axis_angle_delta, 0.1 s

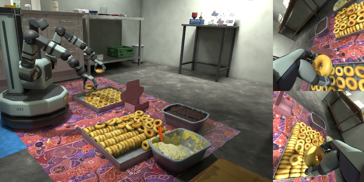R 507 -259 376, 0 0 -100, 100 8 0, 61, tips 13 2 105, 18 76 106, 3 76 105, -10 72 102. L 505 256 377, 0 0 -100, -100 9 0, 60, tips 12 -3 104, 18 -76 105, 3 -76 105, -11 -70 102. Base. Camera 782 -1688 834, 4 95 -31, 100 -3 4

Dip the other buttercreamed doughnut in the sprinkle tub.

right position: -0.1 0.0 0.1; rotation: 0.28 -0.96 0.01 0.1; gripper: 5.7; thumb: 0.0 0.2 0.0; index: 0.0 -0.1 0.0; middle: 0.0 -0.1 0.0; ring: 0.0 0.1 0.0
left position: -0.1 0.0 0.1; rotation: 0.24 -0.97 0.04 0.1; gripper: 5.7; thumb: 0.0 -0.2 0.0; index: 0.0 0.2 0.0; middle: 0.0 0.1 0.0; ring: 0.0 0.0 0.0
base: -1.5 2.2 -1.6
